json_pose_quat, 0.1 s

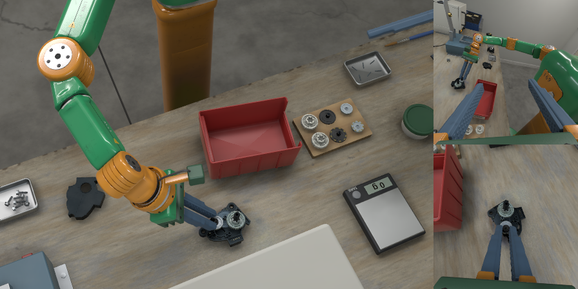R 484 -185 944, 22 54 -81, 93 -38 0, 12. L 359 117 1235, -23 -90 -36, -92 9 37, 80. Camera 801 -346 1896, -41 21 -88, 40 92 4
{"right": {"position": [0.484, -0.185, 0.944], "rotation": [0.172, -0.791, -0.530, -0.253], "gripper": 0.012}, "left": {"position": [0.359, 0.117, 1.235], "rotation": [0.508, 0.628, -0.534, 0.249], "gripper": 0.080}}

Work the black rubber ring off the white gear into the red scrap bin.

{"right": {"position": [0.486, -0.181, 0.945], "rotation": [0.139, -0.806, -0.539, -0.201]}, "left": {"rotation": [0.508, 0.628, -0.534, 0.250]}}
